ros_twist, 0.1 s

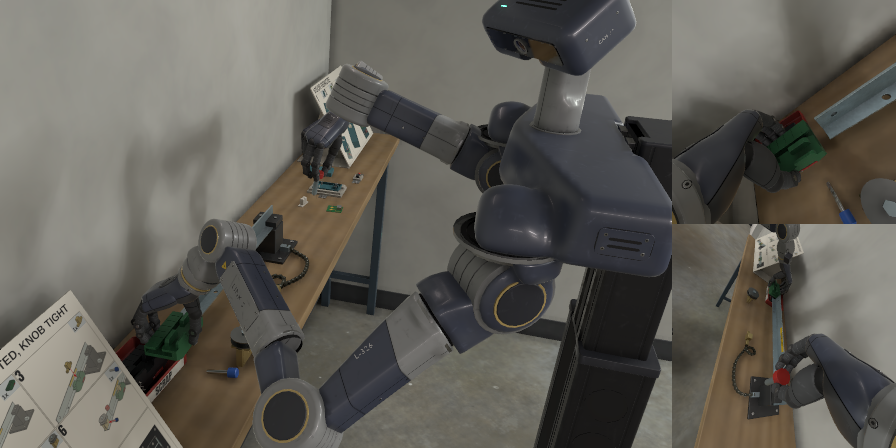R 481 -360 231, 17 1 -99, 40 91 8, 19, tips 15 29 124, 24 62 125, 6 63 125, -10 43 56, -22 41 51. L 595 120 88, 0 0 -100, -100 -2 0, 53, tips 15 -11 124, 21 -79 125, 3 -79 126, -12 -79 122, -27 -77 109. Base. Camera 133 861 721, 21 -87 -44, -96 -26 5

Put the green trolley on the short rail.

right_twist: {linear: {x: 0.032, y: -0.145, z: -0.019}, angular: {x: 0.00, y: 0.00, z: 0.00}}
right_gripper: {position: 0.004}
right_thumb: {thumb_x: 0.000, thumb_y: 0.000, thumb_z: 0.000}
right_index: {index_x: 0.000, index_y: 0.000, index_z: 0.000}
right_middle: {middle_x: 0.000, middle_y: 0.000, middle_z: 0.000}
right_ring: {ring_x: 0.000, ring_y: 0.000, ring_z: 0.000}
right_little: {little_x: 0.000, little_y: 0.000, little_z: 0.000}
left_twist: {linear: {x: 0.009, y: 0.003, z: -0.025}, angular: {x: 0.00, y: 0.00, z: 0.00}}
left_gripper: {position: 0.038}
left_thumb: {thumb_x: 0.000, thumb_y: 0.000, thumb_z: 0.000}
left_index: {index_x: 0.000, index_y: 0.000, index_z: 0.000}
left_middle: {middle_x: 0.000, middle_y: 0.000, middle_z: 0.000}
left_ring: {ring_x: 0.000, ring_y: 0.000, ring_z: 0.000}
left_little: {little_x: -0.012, little_y: -0.008, little_z: 0.000}
cmd_vel: {linear: {x: 0.000, y: 0.000}, angular: {z: 0.00}}
